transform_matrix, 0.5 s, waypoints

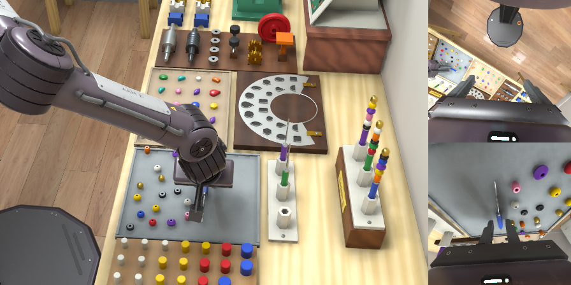R 432 -432 29, 25 46 -85, -88 48 0, 26. L 304 -52 413, 0 0 -100, 0 100 0, 110. Base. Camera 85 -1170 922, 32 65 -69, 90 -43 2
right matrix: -0.406 -0.880 0.247 0.432 -0.749 0.476 0.461 -0.432 -0.523 0.002 -0.852 0.029; gripper: 0.026
left matrix: -1.000 0.001 -0.002 0.304 0.001 1.000 0.003 -0.052 0.002 0.003 -1.000 0.413; gripper: 0.110
base: 0.000 0.000 0.000

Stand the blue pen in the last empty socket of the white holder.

right matrix: -0.405 -0.880 0.250 0.431 -0.750 0.476 0.459 -0.432 -0.523 -0.002 -0.853 0.017
left matrix: -1.000 0.000 -0.002 0.304 0.000 1.000 0.003 -0.052 0.002 0.003 -1.000 0.413
